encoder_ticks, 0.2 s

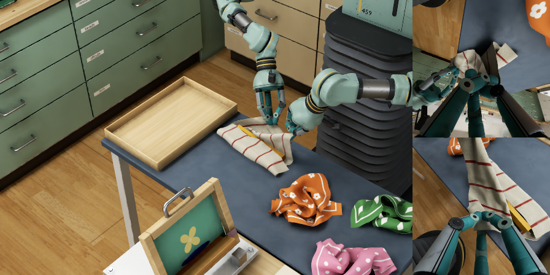R joints 76 44 -89 116 -140 56 -42, 542 -74 45, 46 51 -72, 40 -85 -35, 0, tips 0 -6 148, 5 3 149, -8 5 150. L joints 87 24 -82 72 -101 85 76, 611 38 106, 5 -50 -87, 58 72 -38, 31, tips 0 -19 134, -4 22 134, 30 0 127. Torso joints 302. Base. Camera 1747 852 1324, -53 -53 -66, -68 73 -5
2915,2550,1038,3369,455,2685,1575,0,0,-6,148,5,3,149,-8,5,150,3034,2324,1113,2869,899,3012,2908,31,0,-19,134,-4,22,134,30,0,127,302,0,0,2048

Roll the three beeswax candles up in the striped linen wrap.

2924,2554,1035,3365,478,2682,1582,24,0,15,136,-19,-11,130,20,-12,130,3035,2324,1113,2869,900,3012,2909,47,0,-26,127,-30,17,115,30,17,119,302,0,0,2048
